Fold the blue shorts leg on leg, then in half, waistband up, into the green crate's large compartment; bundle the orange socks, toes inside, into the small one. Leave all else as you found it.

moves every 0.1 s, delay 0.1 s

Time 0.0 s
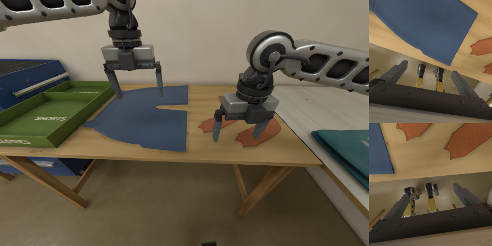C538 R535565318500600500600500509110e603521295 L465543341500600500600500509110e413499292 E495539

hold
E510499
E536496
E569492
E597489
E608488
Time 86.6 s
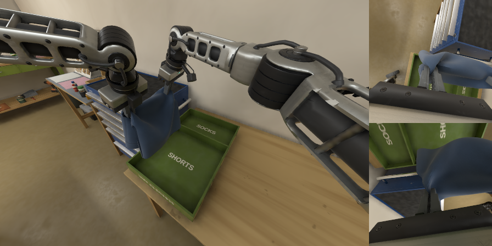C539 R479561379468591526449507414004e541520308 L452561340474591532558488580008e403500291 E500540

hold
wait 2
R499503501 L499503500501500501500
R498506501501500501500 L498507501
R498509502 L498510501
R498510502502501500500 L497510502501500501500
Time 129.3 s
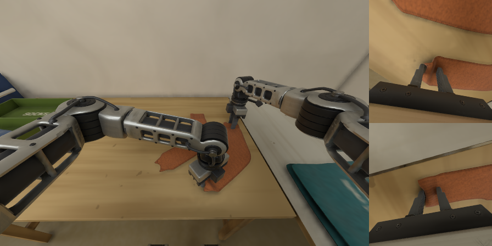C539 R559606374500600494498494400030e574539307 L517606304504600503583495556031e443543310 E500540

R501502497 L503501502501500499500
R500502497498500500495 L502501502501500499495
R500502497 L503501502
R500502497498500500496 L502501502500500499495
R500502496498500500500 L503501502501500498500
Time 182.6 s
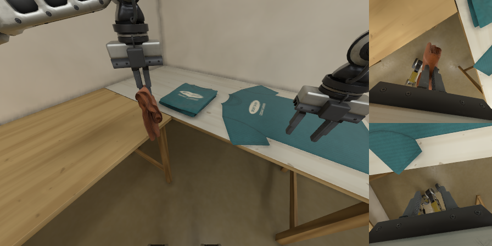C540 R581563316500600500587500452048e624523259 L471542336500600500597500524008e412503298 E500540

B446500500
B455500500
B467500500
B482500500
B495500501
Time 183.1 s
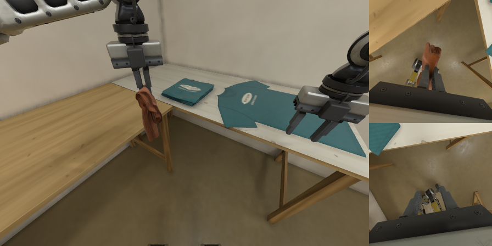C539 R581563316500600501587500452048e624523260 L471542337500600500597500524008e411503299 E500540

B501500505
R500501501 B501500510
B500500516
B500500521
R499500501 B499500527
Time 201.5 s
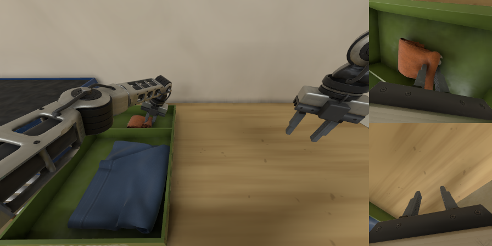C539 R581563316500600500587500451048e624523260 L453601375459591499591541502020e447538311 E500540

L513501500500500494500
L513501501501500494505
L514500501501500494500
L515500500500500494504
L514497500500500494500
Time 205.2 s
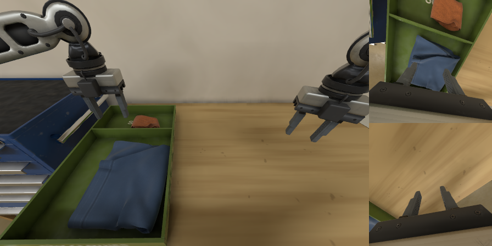C539 R581563316500600500587500451048e624523260 L444555328500600501600500508066e388515285 E500540

L494491478499499500500
L495493482
L497496489
hold
hold
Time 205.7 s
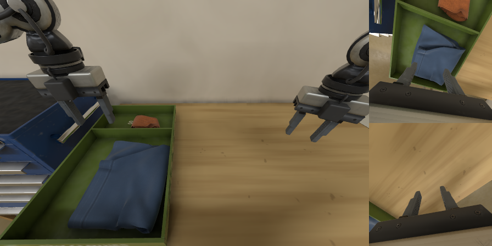C539 R581563316500600500587500451048e624523260 L441551317500600500600500509066e383515278 E500540

hold
hold
hold
hold
hold
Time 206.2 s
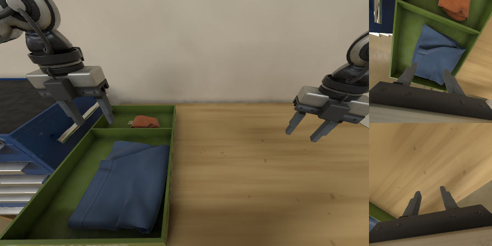C539 R581563316500600500587500451048e624523260 L441551317500600500600500509066e383514278 E500540

hold
hold
hold
hold
hold
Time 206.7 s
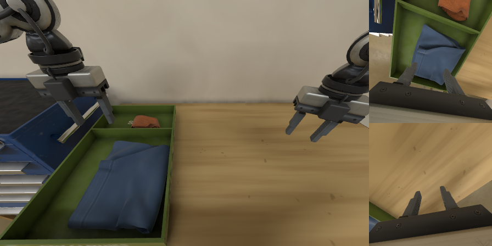C539 R581563316500600500587500451048e624523260 L441551317500600500600500509066e383515278 E500540

done
